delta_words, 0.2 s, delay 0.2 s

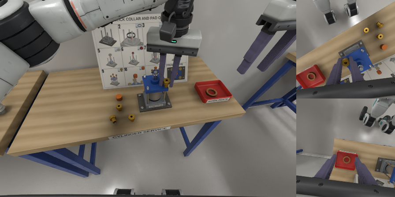R 326 227 314, 0 100 0, -98 0 -18, 62. L 64 286 312, 0 100 0, -98 0 19, 23. Base. Head 0 50. Camera 426, 0 77 64, 100 0 0

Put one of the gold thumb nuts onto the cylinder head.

R right 0 L left 1 down 2 cw 43 open 10 B500500500
